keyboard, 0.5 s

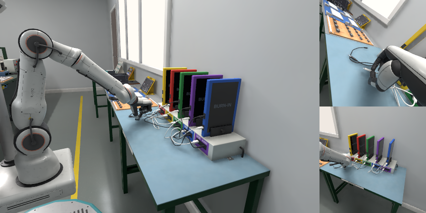R -113 426 1090, 11 95 28, 39 -30 87, 0, tips 24 55 154, 26 75 157, 10 62 99, -14 58 89, -31 56 80. Base. Camera 452, 1 30 95, 100 -2 0

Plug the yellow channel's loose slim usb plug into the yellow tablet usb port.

> a9 f13 s4 i5 q1 l1
